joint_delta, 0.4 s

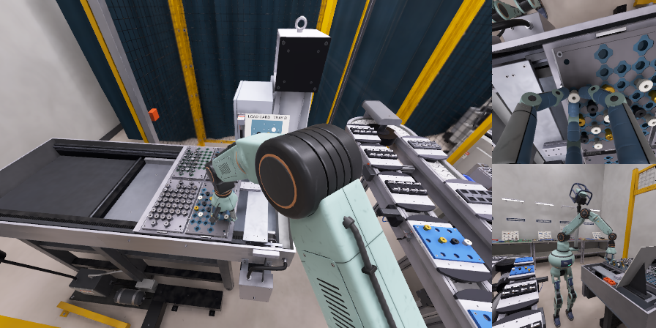R joints -33 37 93 -4 46 -8, 449 295 -1, 0 0 -100, 72 69 0, 16, tips 0 -17 146, 15 8 146, -12 6 146. Torso joints 302. Base. Camera 54 211 626, 75 1 -66, 2 -100 0

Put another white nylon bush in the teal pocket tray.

R499489498501512499509t500496499i503502499m494504500 B500500500
